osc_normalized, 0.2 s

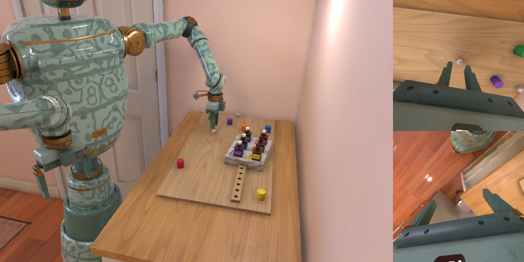R 345 -224 1028, 0 0 -100, 0 100 0, 110. L 274 502 923, 0 0 -100, -34 94 1, 29. Base. Camera 1047 -494 1526, -59 67 -45, 75 66 0

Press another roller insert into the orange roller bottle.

[0.000, 0.000, 0.000, 0.000, 0.000, 0.000, -1.00, -0.010, 0.000, -0.022, 0.000, 0.000, 0.000, 0.46, 0.000, 0.000, 0.000]
